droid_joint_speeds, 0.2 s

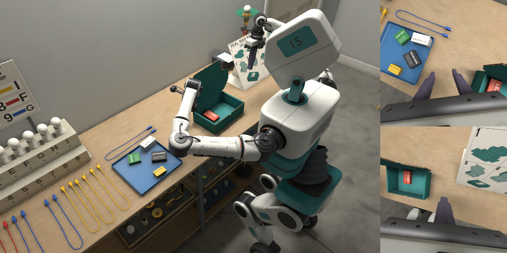R joints 110 52 -84 87 -70 105 -138, 473 -268 963, 1 18 -98, -1 -98 -18, 0. L joints 101 49 -86 106 -96 98 -94, 498 251 871, 24 13 -96, 49 -87 1, 56. Torso joints 202. Base. Camera -308 919 1858, 54 -48 -69, -71 -71 -6

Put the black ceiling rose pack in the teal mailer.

[0.00, 0.00, 0.00, 0.01, 0.00, 0.00, 0.01, 1.00, -0.04, 0.44, -0.02, -0.09, -0.10, 0.05, -0.02, 0.49, 0.001, 0.000, 0.000, 0.00]
